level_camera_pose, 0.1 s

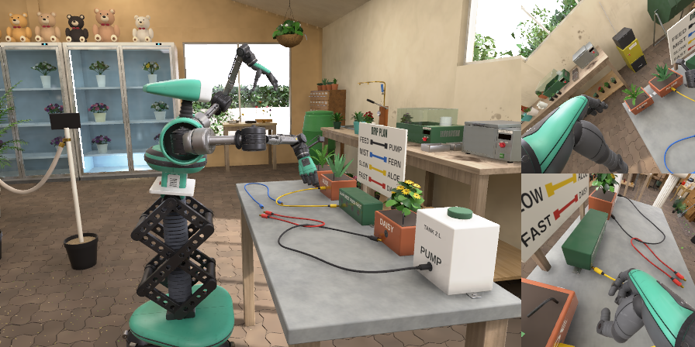R 248 398 1589, 35 92 17, -1 18 -98, 13, tips 17 27 107, 17 67 108, 6 43 74, -10 40 66, -22 39 60. L 21 -37 1945, 0 100 0, -99 0 -14, 96, tips 15 12 123, 21 -106 124, 4 -106 125, -13 -107 122, -28 -104 102. Base. Camera 1324, 0 21 98, 100 2 0
R562599647535592517499518402013t500500500i500500500m500500500r500500500l500500500 L505491736500600500401500486096t500500500i500500500m500500500r500500500l500500500 B500500500

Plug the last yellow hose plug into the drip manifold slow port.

R566605636540592500490505401014m499500500r500500499
